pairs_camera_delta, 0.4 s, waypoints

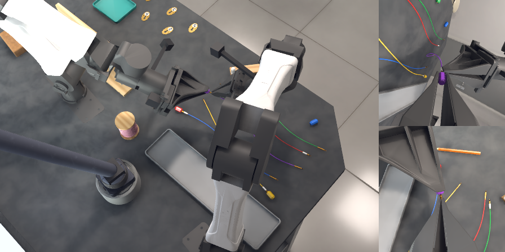R 62 -78 1101, -52 22 83, 31 -86 42, 2. L 32 -87 1107, 90 39 18, 34 -39 -86, 11. Camera 1073, -9 -45 -89

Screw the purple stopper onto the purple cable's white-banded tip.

R: position x=-1 y=+0 z=+0 rotation rx=+0.4 ry=-0.2 rz=-0.2 grip=-2 | L: position x=-1 y=+0 z=-1 rotation rx=+25.2 ry=+11.9 rz=+4.3 grip=-2
